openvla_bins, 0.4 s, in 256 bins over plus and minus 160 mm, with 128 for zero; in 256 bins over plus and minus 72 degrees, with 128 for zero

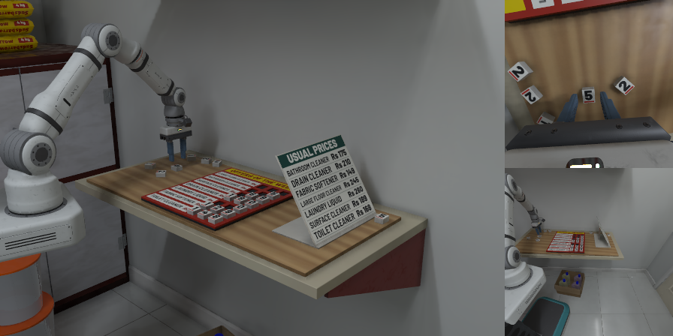R -277 -42 1979, 2 95 31, -73 23 -65, 42. Base. Camera 1501, -1 -95 -31

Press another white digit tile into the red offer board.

124 135 137 128 128 128 97 128 128 128
